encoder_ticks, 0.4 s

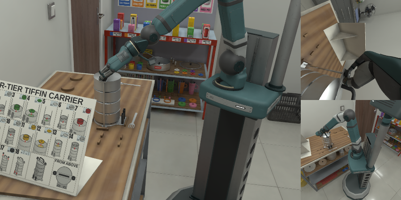R joints 35 9 122 -4 -56, 501 -331 1147, 8 -66 -74, 99 12 0, 13, tips 15 27 124, 15 66 126, 6 43 73. Torso joints 701. Base. Camera 1325 459 1620, -74 -51 -45, -59 80 6
2444,2145,3436,2000,1411,13,15,27,124,15,66,126,6,43,73,701,0,0,2048

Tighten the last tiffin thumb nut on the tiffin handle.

2463,2178,3322,2202,1673,0,17,42,120,17,51,121,7,43,68,701,0,0,2048
